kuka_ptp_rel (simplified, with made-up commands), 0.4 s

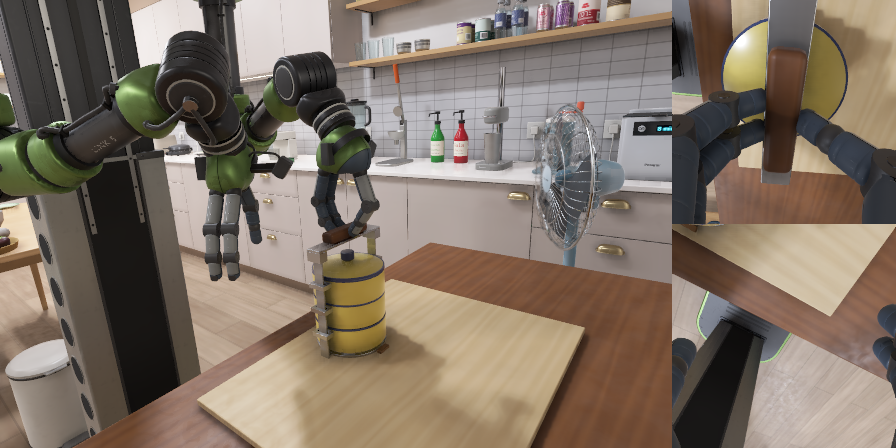R joints -26 -1 113 43 -111 98, 367 -2 202, 0 0 -100, 57 -82 0, 121, tips 0 -69 145, 12 68 147, -12 68 147. L joints -14 -11 123 -9 -74 -166, 435 147 206, -2 -1 -100, 100 0 -2, 15, tips 0 15 143, 12 -17 146, -12 -17 146. Torso joints 812. Base. Camera 831 -320 383, -64 72 -27, 76 65 -6

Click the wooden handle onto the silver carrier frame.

R: GRIP(120.7)
L: PTP_REL {A1 -0.10, A2 0.20, A3 0.33, A4 -0.05, A5 -0.54, A6 0.01}
L: GRIP(17.2)
L: SET_thumb({thumb_x 0.0, thumb_y 28.2, thumb_z 14.4})
L: SET_index({index_x 0.0, index_y -24.6, index_z 10.4})
L: SET_middle({middle_x 0.0, middle_y -26.3, middle_z 11.3})
